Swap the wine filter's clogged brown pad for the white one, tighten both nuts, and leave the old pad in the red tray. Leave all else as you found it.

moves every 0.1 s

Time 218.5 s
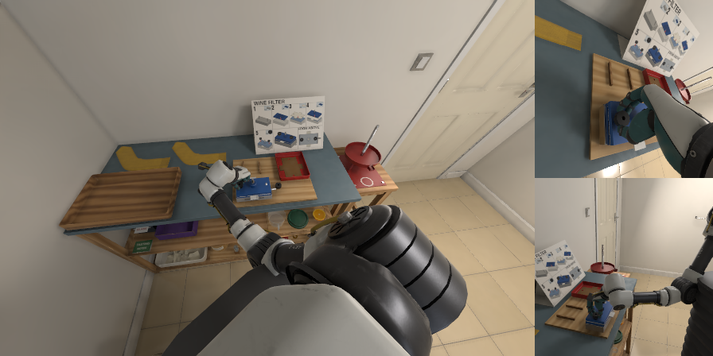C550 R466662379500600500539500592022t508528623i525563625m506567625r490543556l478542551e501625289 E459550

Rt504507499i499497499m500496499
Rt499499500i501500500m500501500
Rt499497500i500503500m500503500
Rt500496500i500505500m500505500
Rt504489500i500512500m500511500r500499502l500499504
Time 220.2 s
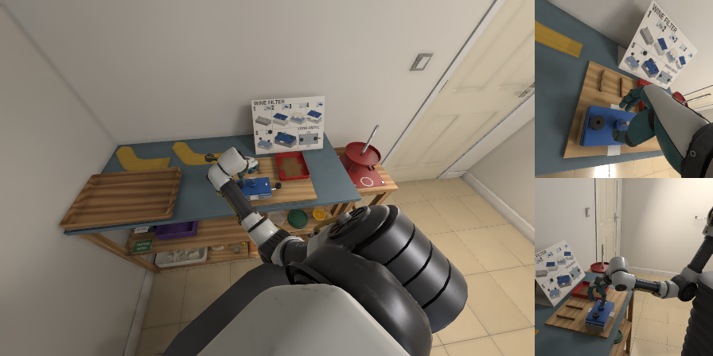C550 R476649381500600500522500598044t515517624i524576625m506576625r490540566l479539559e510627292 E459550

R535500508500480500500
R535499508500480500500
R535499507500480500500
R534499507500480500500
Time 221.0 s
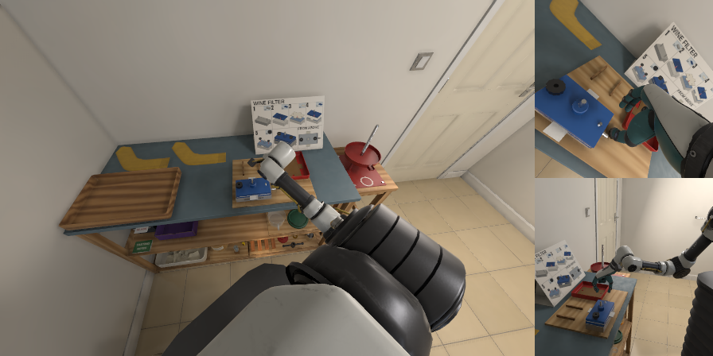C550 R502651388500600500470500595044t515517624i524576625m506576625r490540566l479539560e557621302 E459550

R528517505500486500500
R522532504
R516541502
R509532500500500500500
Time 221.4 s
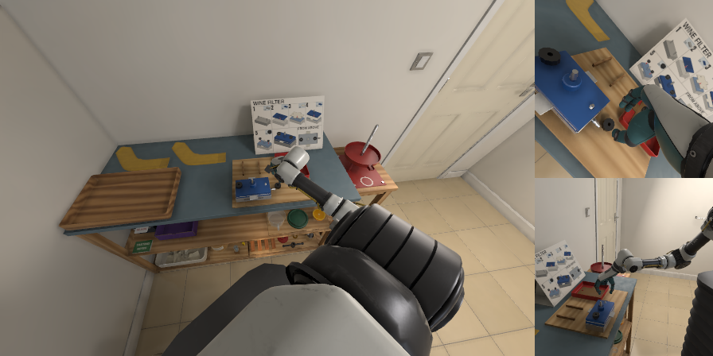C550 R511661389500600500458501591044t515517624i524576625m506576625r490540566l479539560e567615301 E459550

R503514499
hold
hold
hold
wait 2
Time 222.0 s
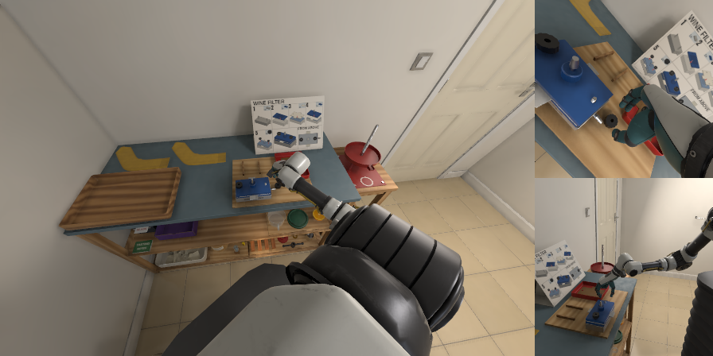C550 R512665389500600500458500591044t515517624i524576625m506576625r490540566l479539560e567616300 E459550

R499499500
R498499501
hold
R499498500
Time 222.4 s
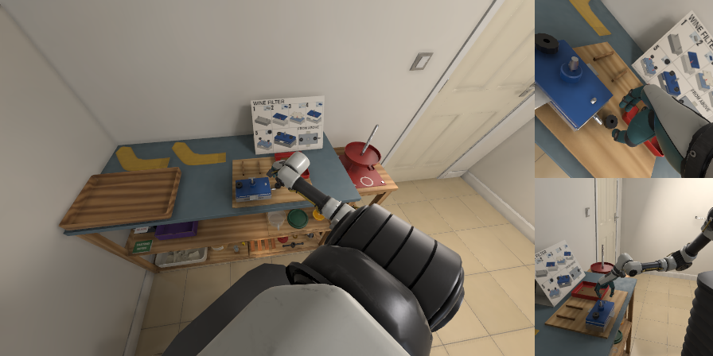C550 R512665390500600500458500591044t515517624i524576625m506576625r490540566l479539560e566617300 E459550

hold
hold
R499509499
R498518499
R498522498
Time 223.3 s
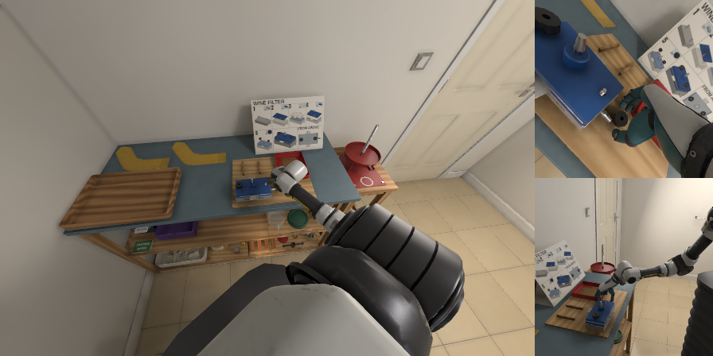C550 R512676389500600500458500591044t515517624i524576625m506576625r490540566l479539560e561621298 E459550

hold
hold
hold
Rt500506500i500494500m500494500
Rt500512500i500488500m500488500
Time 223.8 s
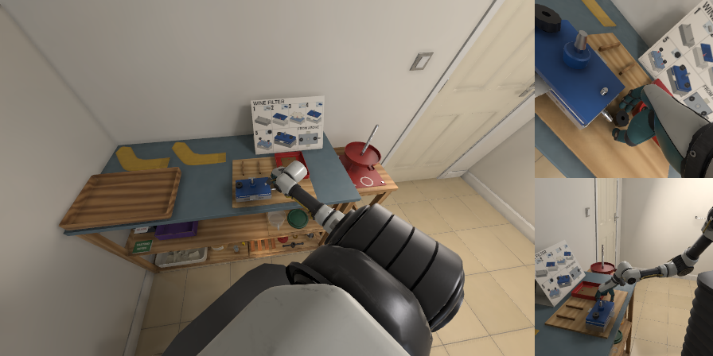C550 R512677390500600500458500591042t515518625i524575625m506575625r490540566l479539560e560621298 E459550

Rt500512500i500488500m500488500
R500499499t500503499i500499500m500498499
Rt501510497i499497499m500496498r500501498l500501498
Rt502520493i499493497m500492496r500500497l501500497
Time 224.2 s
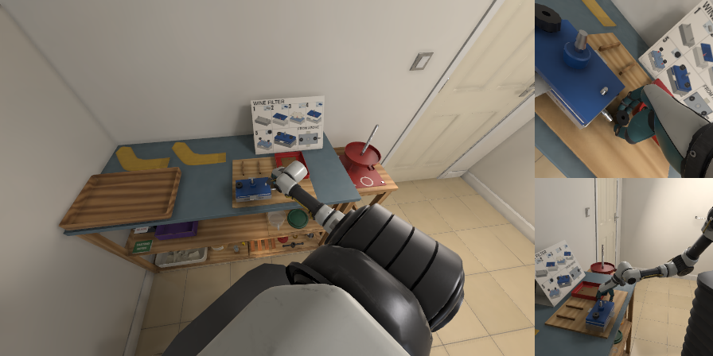C550 R512677389500600500458500591025t515527624i524567625m506568625r490540565l479539559e561621297 E459550

R499495499t502524492i498489496m500488495l501500497
R499475500t502522493r500500497l501500497
R499455500500499500500i498488497m499487495r500500497
R497449498500496500500t501522493m499488496r500500497l500500498
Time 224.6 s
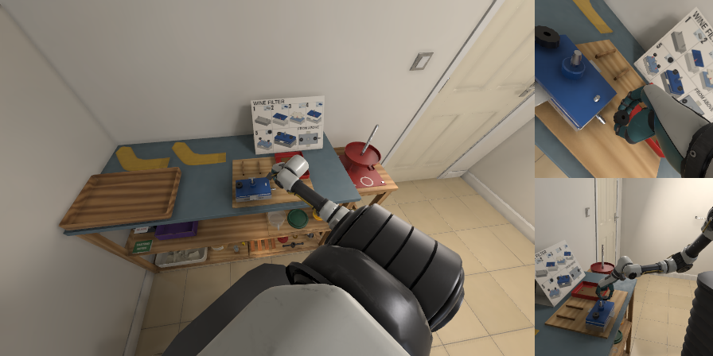C550 R512666390500600500458500591024t516528624i523566625m506566625r491540561l479539555e564618299 E459550

R494459496500492500500r500500497l500500498
R492474495500486500500
R491485496500482500500r499501497l500501498
R491492496500479500500
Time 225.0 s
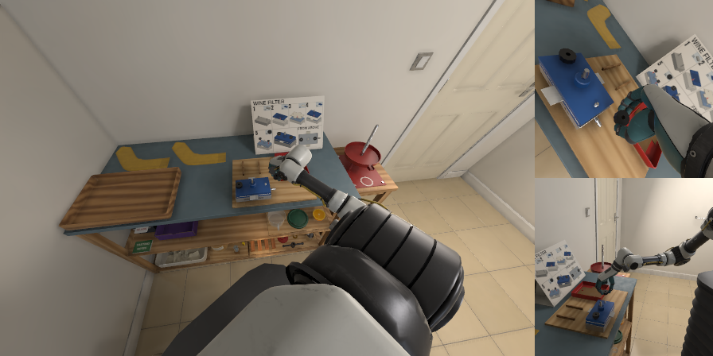C550 R509658388500600500442500581024t515528624i523566625m505566625r490540558l479540553e571612304 E459550

R490494496500478501500
R490494495500478501500r500501499l500501499
R489495495499478500500
R489495494500478500500
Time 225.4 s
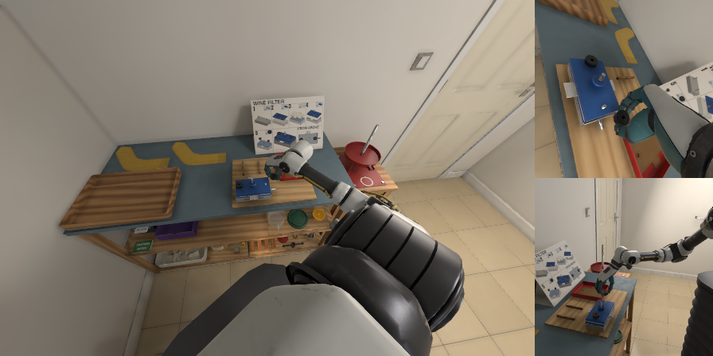C550 R505656387500600500421500561024t515528624i523566625m505566625r490541557l478541552e572608307 E459550

R489495494500479500500r500502499l500501499
R490495494500479500500
R489494495500479500500
R489495495500478500500
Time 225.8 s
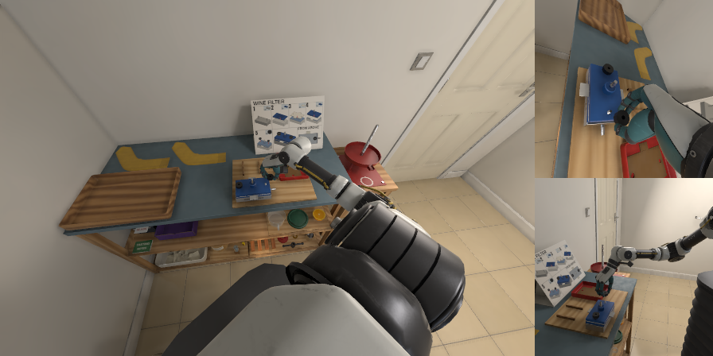C550 R501655385500600501407500537024t515528624i523566625m505566625r490543556l478542551e570607311 E459550

R490495495500478500500
R491497495499479500500
R492498496499479500500
R491505495500483500500
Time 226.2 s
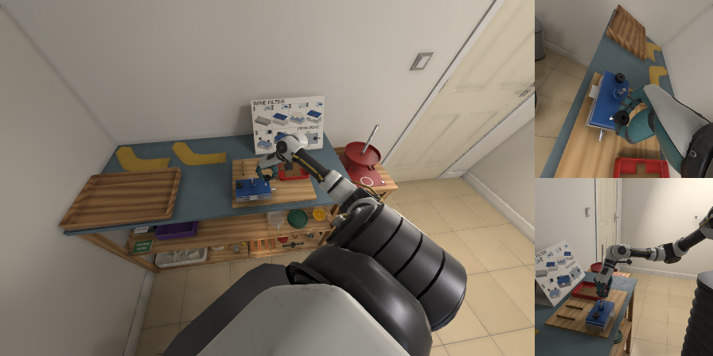C550 R498654383500600500400500509024t515528624i523566625m505566625r490543556l478542551e564608315 E459550

R492510496500488500500
R494510496500494500500
hold
hold
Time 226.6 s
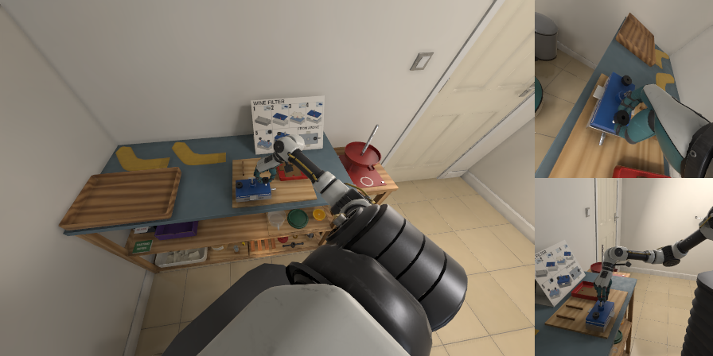C550 R496658382500600500400500502024t515528624i523566625m505566625r490543556l478542551e559610315 E459550

hold
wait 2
R500499499t500523493
R501500498
R501503498
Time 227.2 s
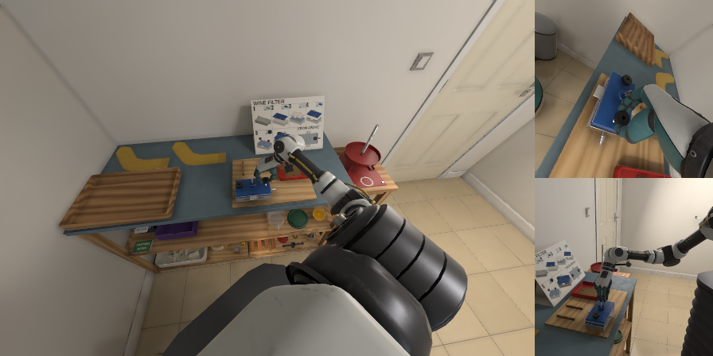C550 R497658382500600500400500502023t514528624i523566625m505567625r490543556l478542551e560610315 E459550

R500504498
R499505499
R499505499
hold
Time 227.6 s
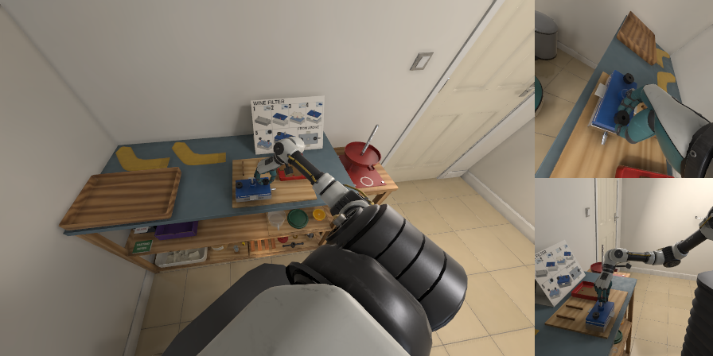C550 R497661382500600500400500502024t513528624i523566625m505567625r490543556l478542551e559611314 E459550

hold
hold
R500499500500519500500
R500499500500537500500t503522493
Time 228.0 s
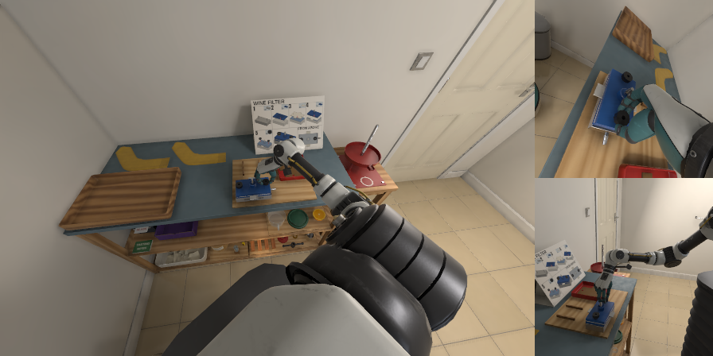C550 R497661382500600500401500515023t513528624i523566625m506567625r490543556l478542551e560612313 E459550

R500499499500549500500
R500499499500551500500
R499499499500552500500
R499499500501554499500
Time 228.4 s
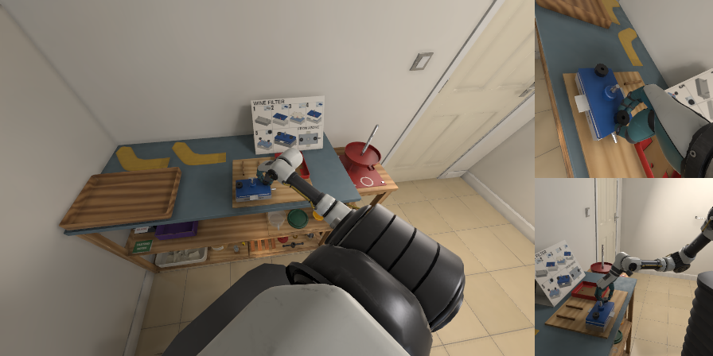C550 R497661382499600499431500573023t514528624i523566625m506567625r490543556l478542551e562618302 E459550

R500499500501556499500
R500499500500557499500t502521493i499490497m500490496
R500499500500558499500
R500499500500558499500
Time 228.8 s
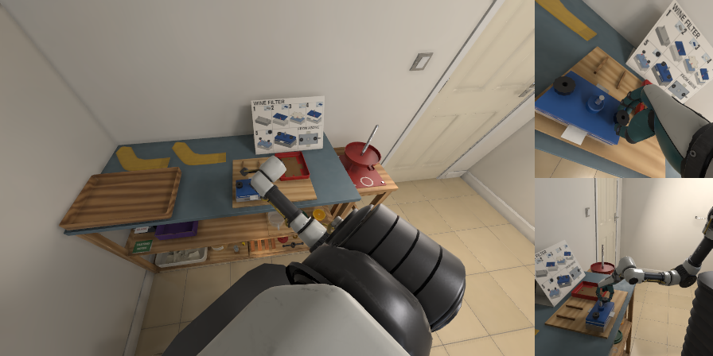C550 R497661382499600499499501600023t515528624i524566625m506567625r490543556l478542551e544628293 E459550

R500499500500559499500
R500499499500558499500
R500499499500559499500
R500499499500558499500
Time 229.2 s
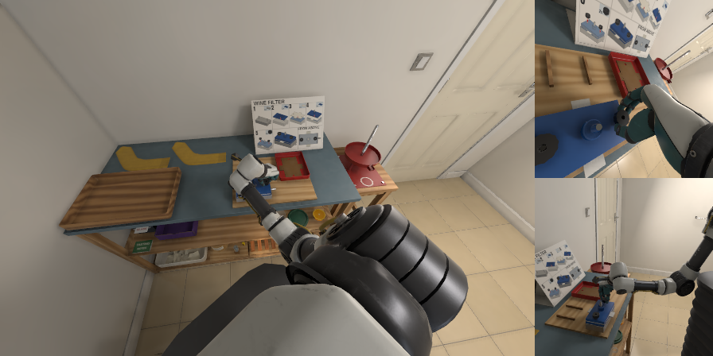C550 R497661383499600500569501573023t515528624i524566625m506566625r490543556l478542551e522629294 E459550

R500499499500559499500
R501499499499559499500
R501498499499551499500t502523493i498489497
R501498498500531500500
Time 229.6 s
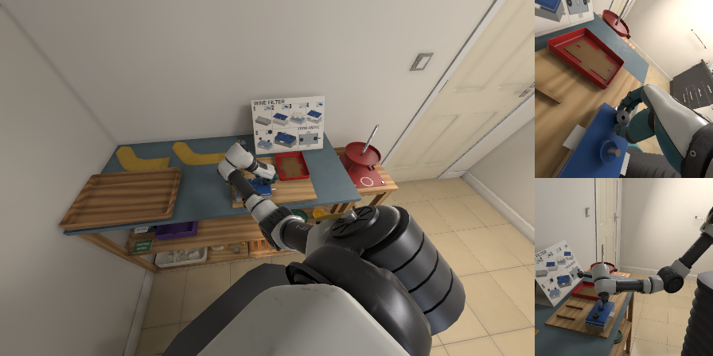C550 R497661383500600500599500511023t514528624i524565625m506566625r490543556l478542551e508620306 E459550

hold
R500498498500502500500
R500498498t503521493i498490497
Ri498491497m500491497
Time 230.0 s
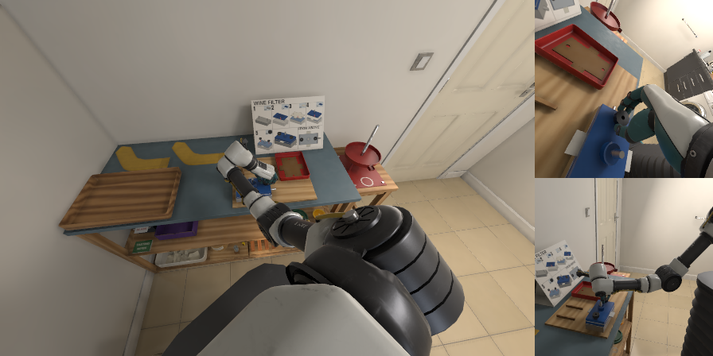C550 R497661382500600500600500505024t515527624i524565625m506566625r490543556l478542551e506618308 E459550

Rt502518495i498492498m500492498
Rt500507498i500496499m500497499
R500499498500497500500t499499500i501500500m500501500
R500499498500481501500t499497500i500502500m500503500
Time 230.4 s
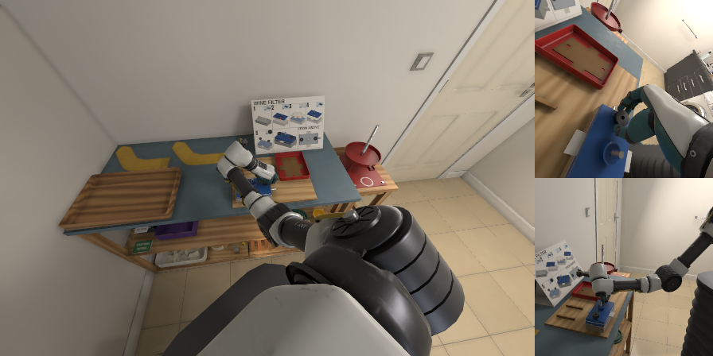C550 R497661382500600500600500508027t515525624i525566625m506567625r490543556l478542551e506618308 E459550

R500499499500461501500t499496500i500505500m500505500
R500498499500446501500t500494500i499506500m500506500r500499504l501498502
R500498499501442500500t500496500m500503500l500499502
R500498499501441500500t500498500r500498507l501498505
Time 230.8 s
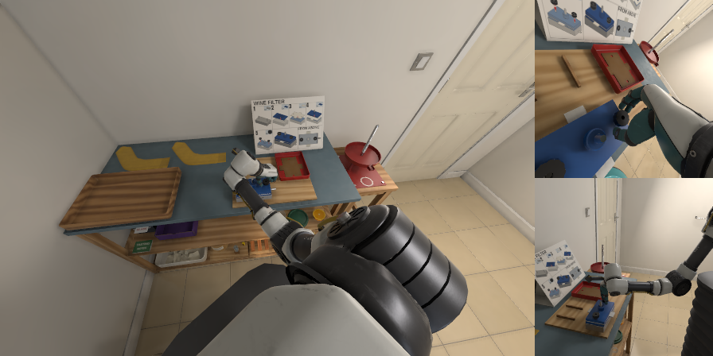C550 R497661383500600499574501568038t515520624i524573625m506573625r490542559l478541553e516626298 E459550

R500498499501441500500
R500497499501441500500r500501503l500499502
R500497499501441501500r500500502l500500502
R499498499501442501500t500501500
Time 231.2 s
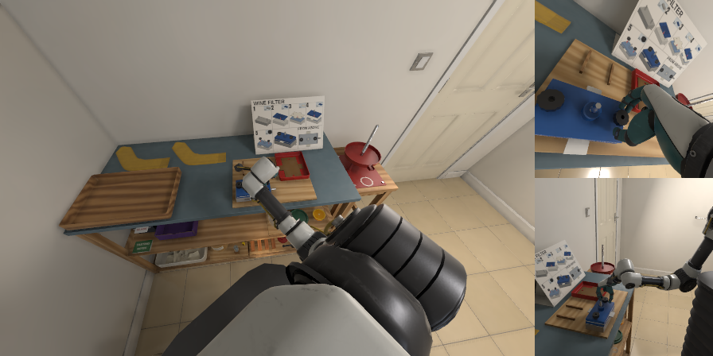C550 R497661382501600499506501600038t515520624i523573625m506573625r490541564l478539557e535630292 E459550

R499498500501441501500
R499498500500442501500r500499501l500500502
R499497500500444501500
R499497499500446501500r500500501
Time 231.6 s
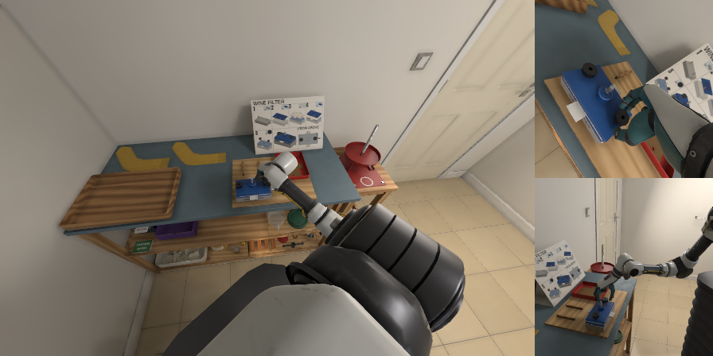C550 R497661382501600500436501577037t515521624i523573625m506573625r490540565l478539559e556623298 E459550

R499498499499447501500
R499497500499448501500
R499497501499450502500
R499496500499454502500
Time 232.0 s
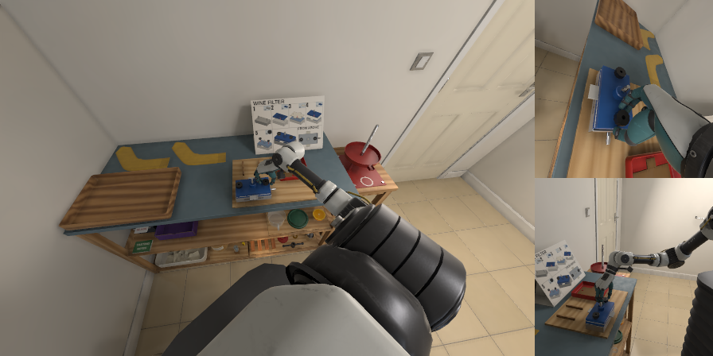C550 R497661382501600500402501521037t515521624i523573625m506573625r490540566l478539559e562613310 E459550

R499496500499470502500
R499496500500486501500
R500498499
hold
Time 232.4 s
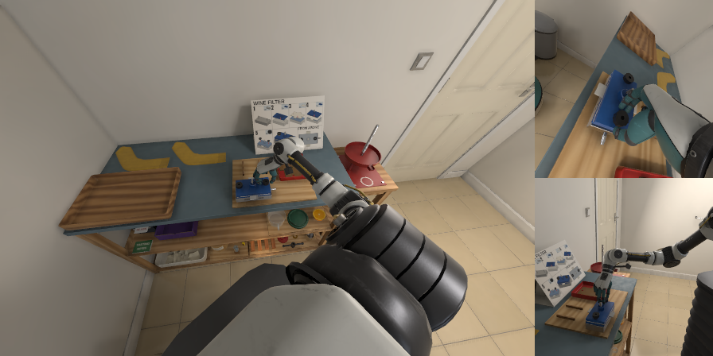C550 R497660382500600500400500501037t515521624i523573625m506573625r490540566l478539559e559611314 E459550

hold
hold
Rt500505500i500496500m500495500
hold
Ri500496500m500495500
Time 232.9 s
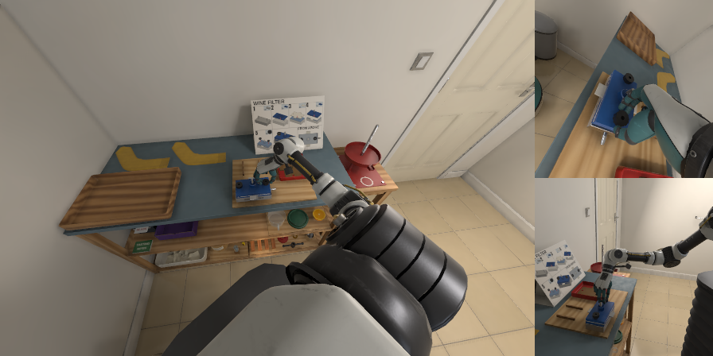C550 R497660382500600500400500502030t515524624i523570625m506569625r490540566l478539559e558611314 E459550

Rt500501500i500496500m500496500
Rt500499500i500496500
Rt501509498i500497499m500497498r500500499
Rt502516496i499495498m500494497r500500497l501500497
Rt502519495i499494498m500493497
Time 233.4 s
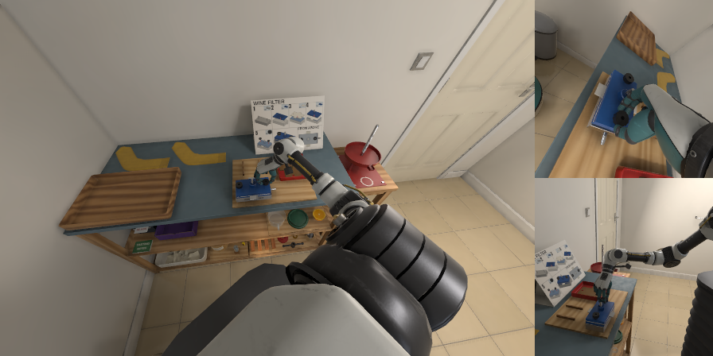C550 R497661382500600500400500502025t515526624i524567625m506566625r490540565l479539558e558611314 E459550

R499498499500504500500r500500497
R499499499500521500500t502518495i499492498m500491497r500500497l501501498
R499499499500538499500t502519494l501501498
R499499499500548500500t501521494i499491498m500491497r500500497l500500498
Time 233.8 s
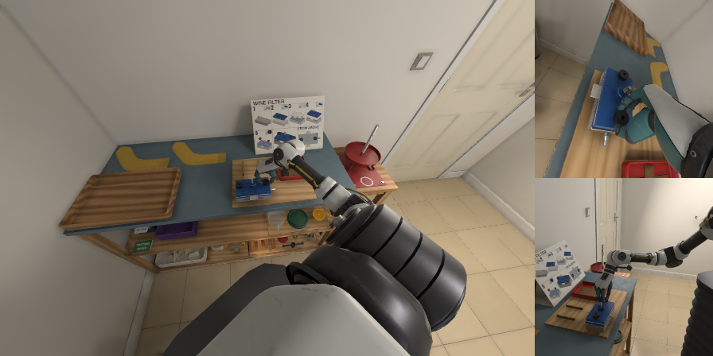C550 R497661382500600500403500525024t515527624i524567625m506566625r491540561l479540555e562613311 E459550

R499499499500550500500t502523493i499490497m500489496l500500498
R499499499500552500500t502524492i498489497r499500497l500500498
R499499499500554500500l500501498
R499499499501556499500r500501498
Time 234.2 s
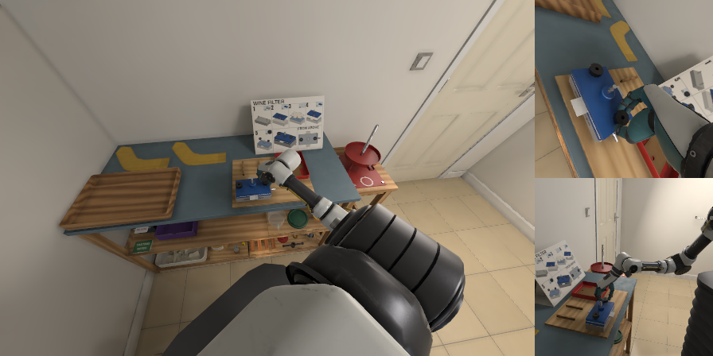C550 R497661382499600499440500580024t514528624i524566625m507566625r490540558l479540552e558621299 E459550

R499499499501557499500t503524492l500501499
R499499500500559499500
R499499500500559499500r499501499l500501499
R499499500499559499500
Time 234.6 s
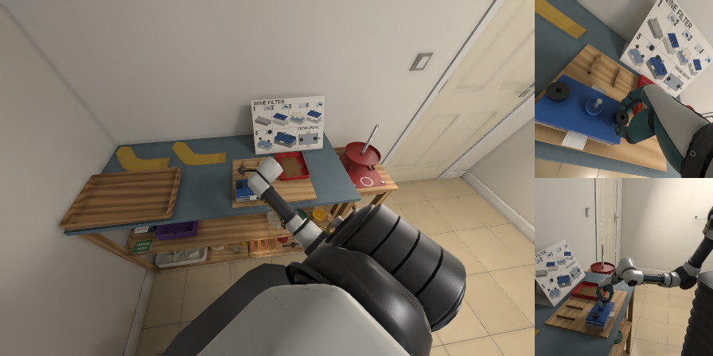C550 R497661383499600500510500599024t515527624i524566625m507566625r490541557l478542551e537630292 E459550

R499499500499559498500
R499499500499559498500r500502499
R499499499500559498500
R499499499500559499500
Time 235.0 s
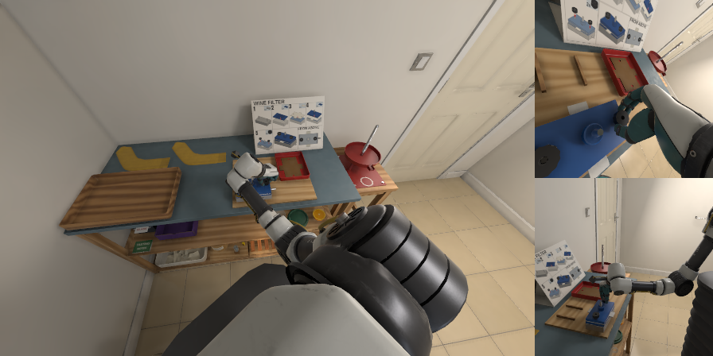C550 R497661383499600500576501565024t514527624i523566625m507566625r490543556l478542551e517627297 E459550

R500499499499559499500
R500499499499549499500
R500498499499530499500
hold
